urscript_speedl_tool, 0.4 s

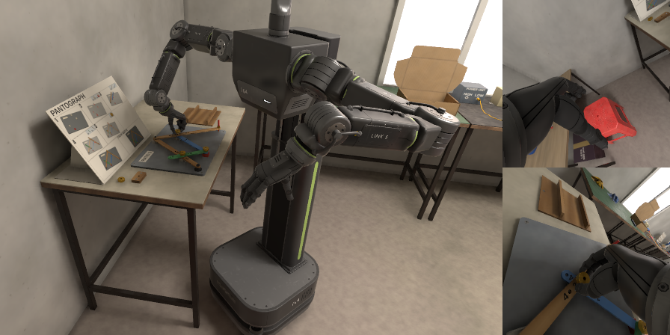R -296 647 1349, 1 100 0, 72 0 70, 18, tips 12 23 105, 20 54 105, 6 55 106, -9 35 50, -18 34 45. L 60 421 568, 0 100 0, 99 0 16, 81, tips 13 10 103, 18 -89 104, 3 -90 105, -11 -90 102, -24 -88 86. Base. Camera 699, 3 52 85, 100 -6 0

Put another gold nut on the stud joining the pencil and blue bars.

speedl(in_tool([0.000, -0.001, 0.008, 0.00, 0.01, 0.28]), a=5) # right
rq_move(245) # right
set_thumb([0.000, 0.000, 0.000]) # right
set_index([0.000, 0.000, 0.000]) # right
set_middle([0.000, 0.000, 0.000]) # right
set_ring([0.000, 0.000, 0.000]) # right
set_little([0.000, 0.000, 0.000]) # right
speedl(in_tool([0.000, 0.000, 0.000, 0.00, 0.00, 0.00]), a=5) # left
rq_move(0) # left
set_thumb([0.000, 0.000, 0.000]) # left
set_index([0.000, 0.000, 0.000]) # left
set_middle([0.000, 0.000, 0.000]) # left
set_ring([0.000, 0.000, 0.000]) # left
set_little([0.000, 0.000, 0.000]) # left
set_base([0.000, 0.000, 0.000])
